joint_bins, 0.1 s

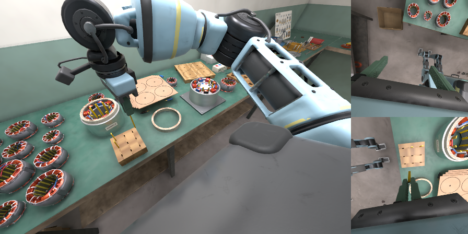R joints 134 25 -86 99 -76 97 -21, 483 -79 215, 0 1 -100, 99 11 0, 8. L joints 53 127 14 104 137 -114 21, 279 432 434, 0 0 -100, 0 -100 0, 110. Torso joints 366. Base. Head -36 48. Camera 193 -47 465, 54 -39 -74, -59 -81 0

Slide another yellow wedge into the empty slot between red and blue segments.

126 141 130 130 126 131 109 17 128 128 128 128 128 128 128 255 128 128 128 128 128 128
